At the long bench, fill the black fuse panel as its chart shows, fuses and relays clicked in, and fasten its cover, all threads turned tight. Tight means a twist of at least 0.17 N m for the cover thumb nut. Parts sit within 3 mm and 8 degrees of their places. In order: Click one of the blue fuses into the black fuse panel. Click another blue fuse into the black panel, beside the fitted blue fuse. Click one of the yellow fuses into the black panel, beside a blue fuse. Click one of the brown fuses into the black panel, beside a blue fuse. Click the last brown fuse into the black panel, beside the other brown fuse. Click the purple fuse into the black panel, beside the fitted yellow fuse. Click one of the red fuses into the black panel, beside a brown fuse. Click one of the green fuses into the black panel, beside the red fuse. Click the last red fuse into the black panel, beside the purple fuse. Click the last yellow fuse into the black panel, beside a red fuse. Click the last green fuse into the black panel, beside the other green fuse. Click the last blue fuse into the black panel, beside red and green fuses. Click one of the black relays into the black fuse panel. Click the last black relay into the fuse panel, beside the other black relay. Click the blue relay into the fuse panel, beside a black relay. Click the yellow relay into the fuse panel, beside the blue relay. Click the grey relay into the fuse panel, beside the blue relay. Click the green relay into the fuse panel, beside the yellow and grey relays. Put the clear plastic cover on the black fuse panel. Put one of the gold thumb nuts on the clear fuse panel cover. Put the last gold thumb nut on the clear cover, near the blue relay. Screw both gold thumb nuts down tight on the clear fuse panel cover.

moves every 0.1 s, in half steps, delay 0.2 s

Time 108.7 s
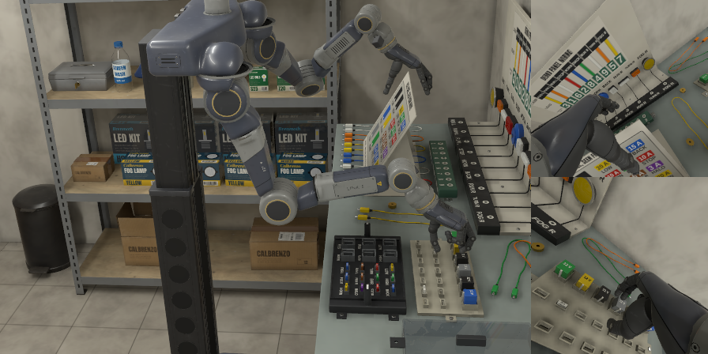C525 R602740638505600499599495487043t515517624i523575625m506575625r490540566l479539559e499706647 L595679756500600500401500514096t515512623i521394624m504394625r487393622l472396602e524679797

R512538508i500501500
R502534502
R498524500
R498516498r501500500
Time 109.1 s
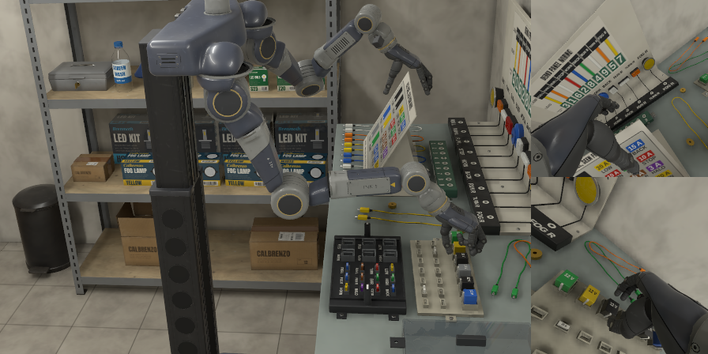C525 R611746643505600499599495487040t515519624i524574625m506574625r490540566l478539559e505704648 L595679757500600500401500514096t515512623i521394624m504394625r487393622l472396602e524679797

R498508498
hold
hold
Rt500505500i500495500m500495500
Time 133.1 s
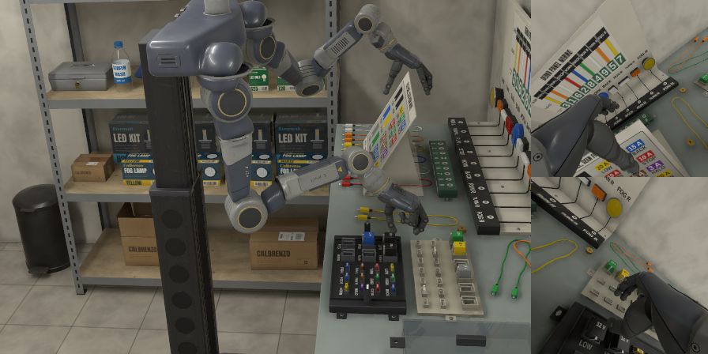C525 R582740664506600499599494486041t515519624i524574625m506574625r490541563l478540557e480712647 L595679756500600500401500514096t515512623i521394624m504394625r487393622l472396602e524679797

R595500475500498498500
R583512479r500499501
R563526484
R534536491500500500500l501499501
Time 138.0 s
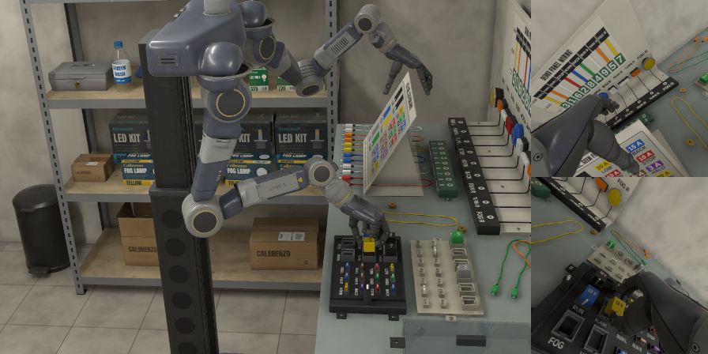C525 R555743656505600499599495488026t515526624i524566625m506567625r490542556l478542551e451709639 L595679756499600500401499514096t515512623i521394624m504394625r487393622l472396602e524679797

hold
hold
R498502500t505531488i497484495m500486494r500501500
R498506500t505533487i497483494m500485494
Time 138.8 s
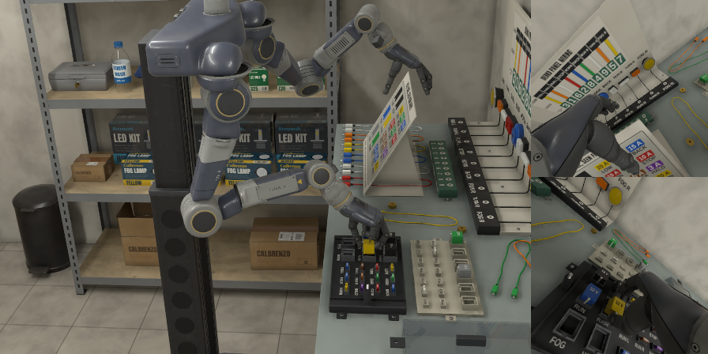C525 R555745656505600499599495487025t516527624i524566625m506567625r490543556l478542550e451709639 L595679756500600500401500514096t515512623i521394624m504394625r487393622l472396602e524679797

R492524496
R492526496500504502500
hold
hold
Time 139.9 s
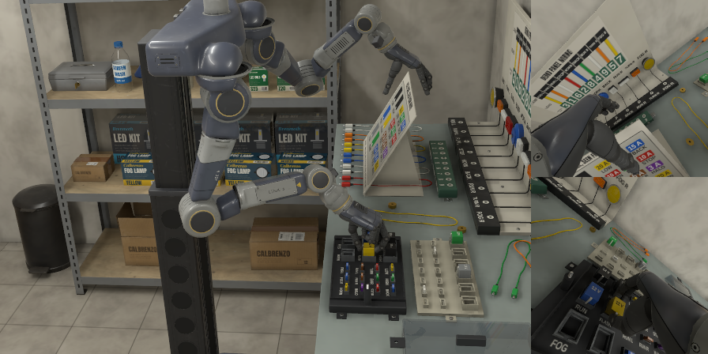C525 R555747656507600500599493485027t515525624i523567626m506567625r490543556l478542550e450709639 L595679756500600500401500514096t515512623i521394624m504394625r487393622l472396602e524679797

R520468487t500494500i501506500m500506500r500498503l500498504
R543472478m500504500r500498506l500499503
R567484468500498500500t500498500r500499504l501498506
R585494459m501501500r500499503l501499503
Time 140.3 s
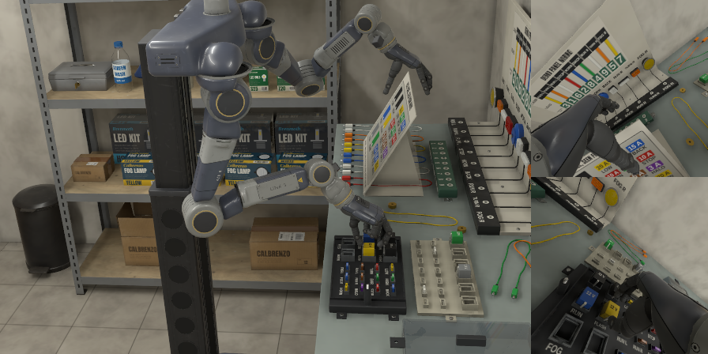C525 R557742655507600500599493485036t515521624i523572626m506572625r490543557l478541551e453710640 L595679756500600500401500514096t515512623i521394624m504394625r487393622l472396602e524679797

R592498455r500500502l500500502
R594498453500500500500l500500502
R592498453r500500502
R592498453498498500500r500500502e597484515
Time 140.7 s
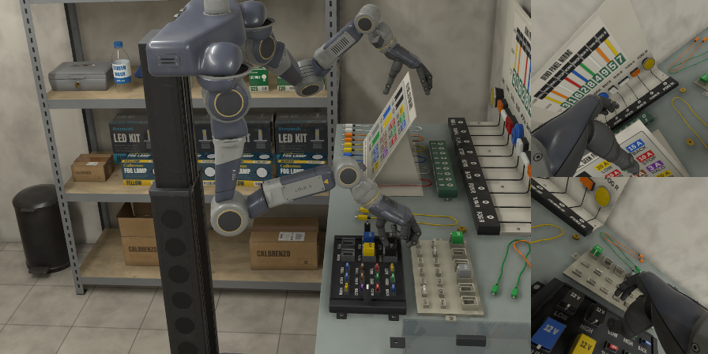C525 R574740647506600500599494486041t515519624i524575626m506574625r490541562l479539556e470712645 L595679756500600500401500514096t515512623i521394624m504394625r487393622l472396602e524679797

R594498453r500500502l500500502
R593500457r500500502
R581512459500500498500
R563526468r500499501
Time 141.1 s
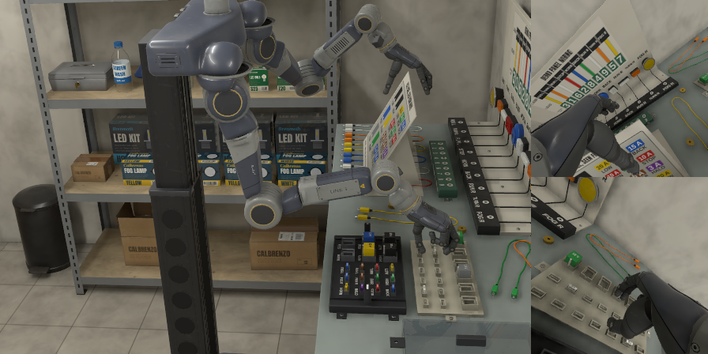C525 R595740637505600499599495487041t515519624i524575626m507574625r490541564l478539558e491709647 L595679756500600500401500514096t515512623i521394624m504394625r487393622l472396602e524679797

R533536481
R508540492
R496532500
R496518500
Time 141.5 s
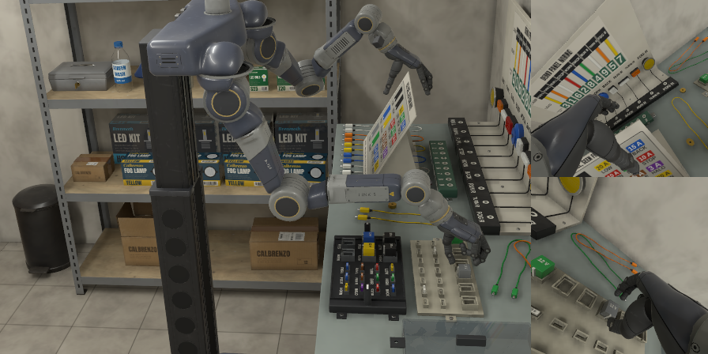C525 R610745630505600500599495487041t515519624i524575626m507574625r490540566l478540559e504704646 L595679756499600500401500514096t515512623i521394624m504394625r487393622l472396602e523679797

R498506500
hold
hold
hold
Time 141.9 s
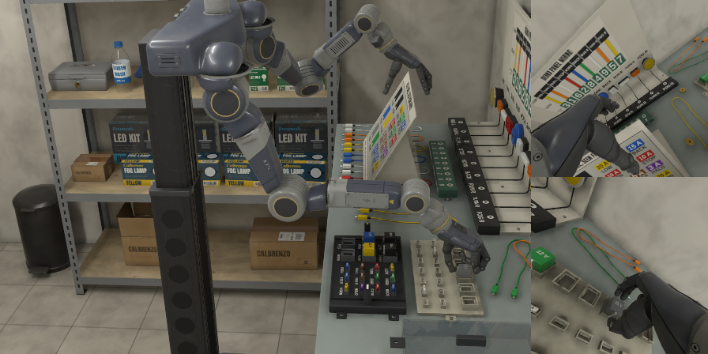C525 R610749630506600499599494487041t515519624i524575626m507574625r490540566l478540559e504704646 L595679756500600500401500514096t515512623i521394624m504394625r487393622l472396602e523679797

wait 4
R498498500
hold
hold
hold
Rt500505500i500494500m500495500
hold
R498500498t500505500i500494500
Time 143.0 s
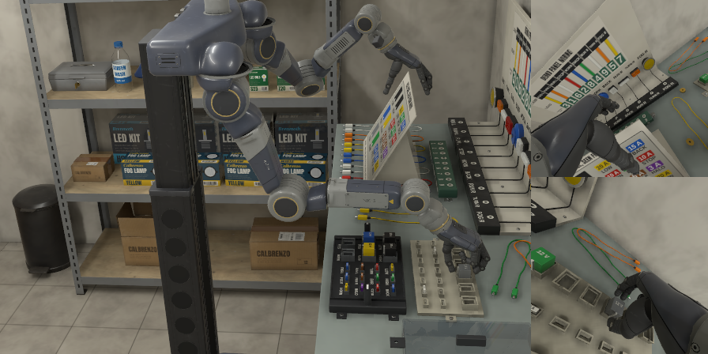C525 R610749630506600499599494487041t515519624i524574626m507574625r490540566l478540559e504704646 L595679756500600500401500514096t515512623i521394624m504394625r487393622l472396602e524679797

Rt500504500i500494500m500495500
Rt500504500i500494500
R496500500t500499500i500499500m500495500
R496500500t500505499i500496499m500499500
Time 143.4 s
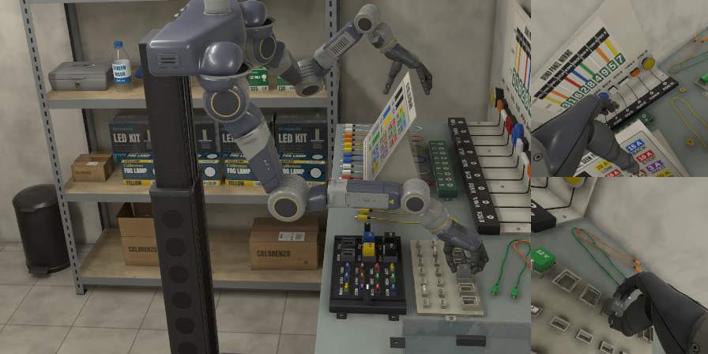C525 R610750630506600499599494487029t515524625i524568626m507568625r490540566l478540559e504704646 L595679756500600500401500514096t515512623i521394624m504394625r487393622l472396602e524679797

Rt501515496i499492497m499495498r500501498l501500498
R496500500500498502500t502525493i498487496m499491496r500500497
Rt502526492i498486496m499489496l501500497
R498500498500500500500i498485496m500488496r500500497
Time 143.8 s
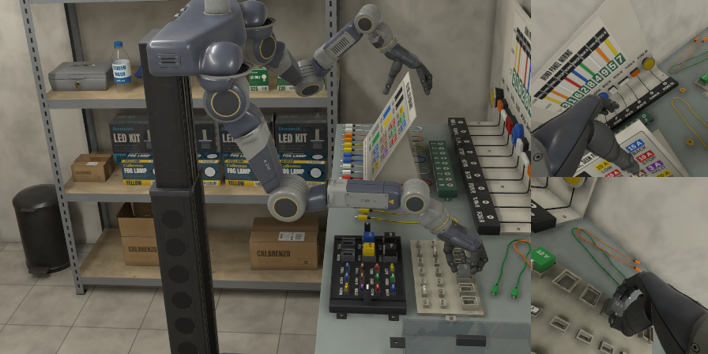C525 R610750630506600499599494487027t515525624i524567626m506567625r490540565l479540558e504704646 L595679756499600500401500514096t515512623i521394624m504394625r487393622l472396602e524679797

Rr500500497l501500498
Rl500500498
Rr500500497l500500498
hold
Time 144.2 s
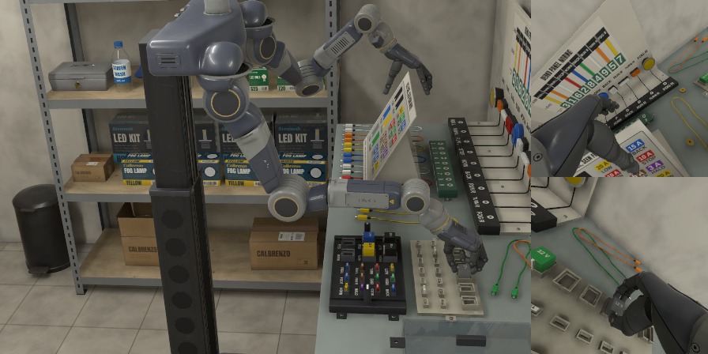C525 R610750630506600499599494488026t515526624i524566626m507567625r490540561l479540555e504704646 L595679756500600500401500514096t515512623i521394624m504394625r487393622l472396602e524679797

Rr500501497l500501498
R496494500
R496486500
R498472498r499501499l500501498
R498454498
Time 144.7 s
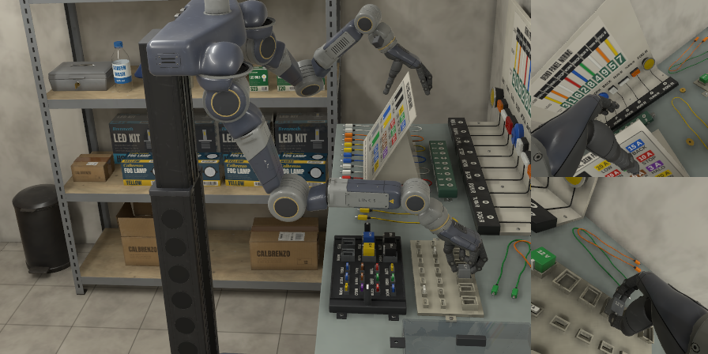C525 R609749630505600499599495487026t515526624i524566626m507567625r491541558l479540553e504704646 L595679756499600500401500514096t515512623i521394624m504394625r487393622l472396602e524679797

R490438504
R478432513m499489495r500501499
R457446526
R433472538
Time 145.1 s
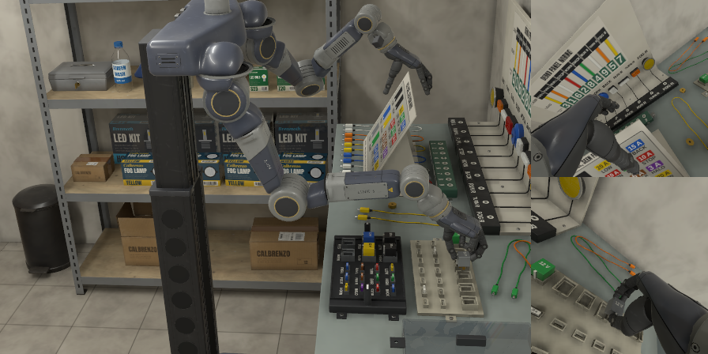C525 R608739631506600499599494487026t515526624i524566626m507566625r490542557l478541551e504704646 L595679756500600500401500514096t515512623i521394624m504394625r487393622l472396602e523679797

R416492549
R410498551
R410500553
R412502553
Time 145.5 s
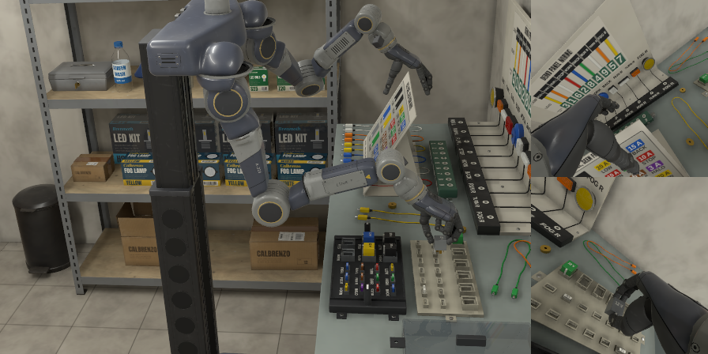C525 R594733640506600499599494487026t515526624i524566626m506566625r490542556l478541551e493708648 L595679756499600500401499514096t515512623i521394624m504394625r487393622l472396602e524679797

R414502551
R412502553
R412500553
R412500551
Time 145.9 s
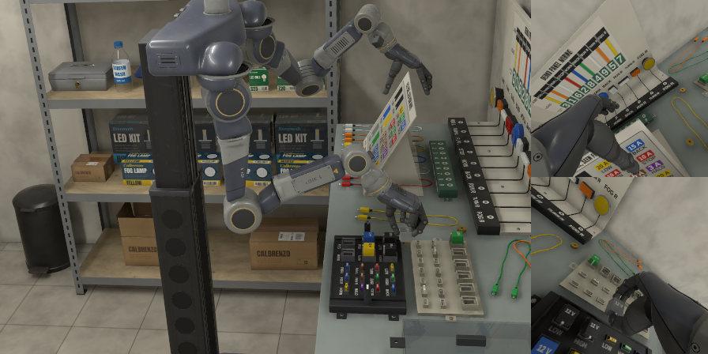C525 R575733652506600499599494487026t515526624i524566626m506566625r490542556l478541551e475712646 L595679756499600500401499514096t515512623i521394624m504394625r487393622l472396602e524679797

R412500551
R412500553
R420508549
R429520540
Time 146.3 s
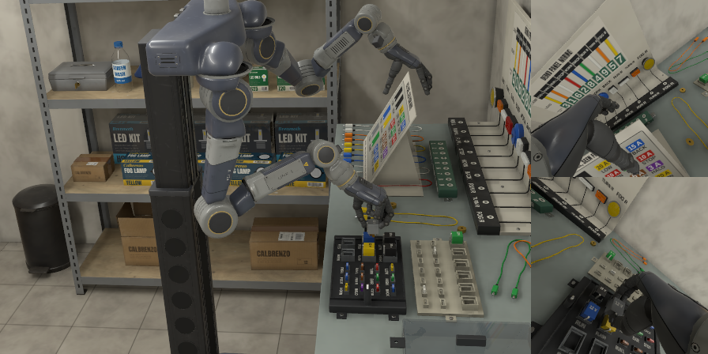C525 R556733663506600499599494487026t515526624i524566626m506566625r490542556l478541551e459711640 L595679756499600500401500514096t515512623i521394624m504394625r487393622l472396602e524679797

R451530528
R474538513
R492538502
R498526500
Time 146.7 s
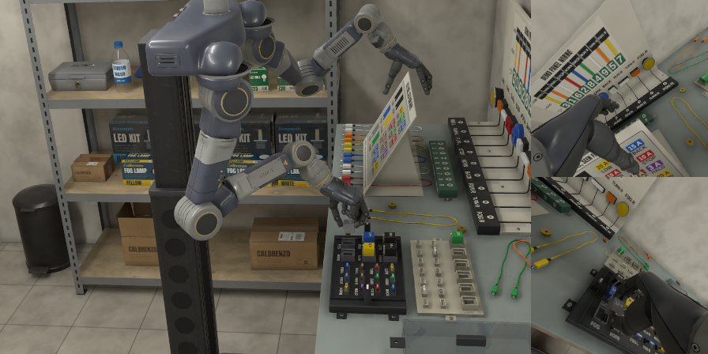C525 R543738671506600499599494488026t515526624i524566626m506566625r490542556l478541551e450708634 L595679756500600500401500514096t515512623i521394624m504394625r487393622l472396602e524679797

R498512498
hold
hold
hold
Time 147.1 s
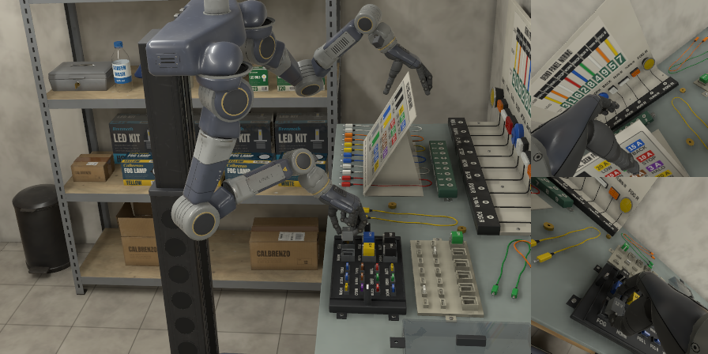C525 R543743672505600499599494488026t515526624i524566626m506566625r490542556l478541551e448707633 L595679756499600500401500514096t515512623i521394624m504394625r487393622l472396602e524679797

R500504498t504532488i498483494m500487495r500501499
R500508498t504533487i498482493m500486494
R498512498
R496514498500502500500t504533487i497482494
R496518498
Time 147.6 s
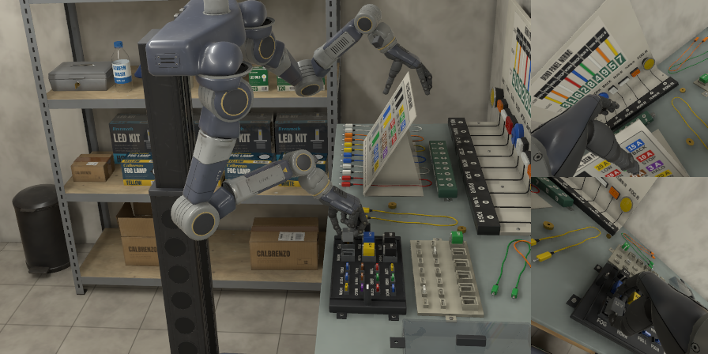C525 R543744672506600500599494488025t515526624i524565625m507566625r490543556l478541551e448707633 L595679756500600500401500514096t515512623i521394624m504394625r487393622l472396602e524679797

R494522498500502502500
R492524496500504502500
R492526496
hold
